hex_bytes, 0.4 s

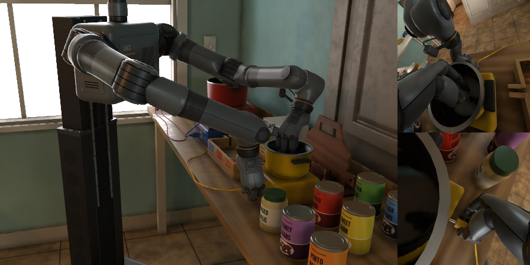R 169 535 1106, 0 78 62, 16 61 -77, 15, tips 15 30 123, 25 61 125, 6 61 125, -14 43 56. L 271 439 1157, 6 99 15, 62 -16 77, 0, tips 16 -40 123, 24 -50 124, 6 -44 69, -13 -41 61. Base. Camera 574, 0 31 95, 100 -1 0

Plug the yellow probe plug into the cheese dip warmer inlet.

80280280A800800800FFF80C8077FD8008008008008008008008008007F57CE8D8800800800FFF800800800800800800800800800800800800800800800
